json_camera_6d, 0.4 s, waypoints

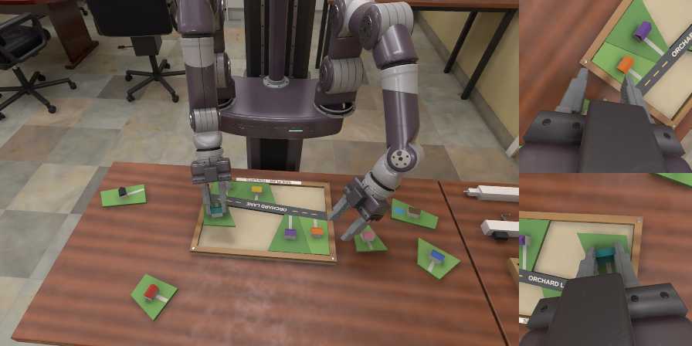R -110 89 786, 9 97 23, -99 11 -10, 28. L 199 129 753, -46 73 51, -37 -68 64, 52. Base. Camera 725, -1 -69 -73
{"right": {"position": [-0.110, 0.089, 0.786], "rotation": [0.122, 0.215, -0.969, -0.989, 0.113, -0.099], "gripper": 0.028}, "left": {"position": [0.199, 0.129, 0.753], "rotation": [-0.809, -0.105, -0.579, -0.369, -0.676, 0.638], "gripper": 0.052}, "base": [0.000, 0.000, 0.000]}

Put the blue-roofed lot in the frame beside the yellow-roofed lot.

{"right": {"position": [-0.116, 0.086, 0.831], "rotation": [-0.063, 0.236, -0.970, -0.998, -0.045, 0.054], "gripper": 0.000}, "left": {"position": [0.302, 0.139, 0.745], "rotation": [-0.705, 0.091, -0.703, -0.615, -0.572, 0.543], "gripper": 0.052}, "base": [0.000, 0.000, 0.000]}
